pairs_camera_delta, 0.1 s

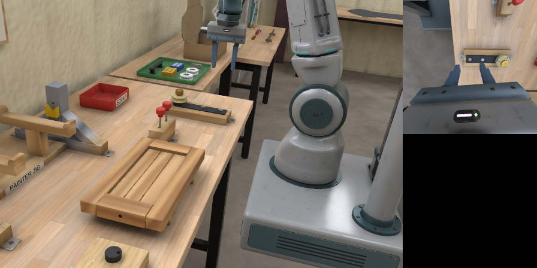R 67 -210 1169, -8 90 44, -98 -14 12, 46. Base. Camera 514, 8 -90 -44

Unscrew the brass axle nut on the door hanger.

position x=-34 y=+1 z=+28 rotation rx=-1.9 ry=+24.0 rz=+12.2 | base forward=+0 left=+0 turn_left=+0.0
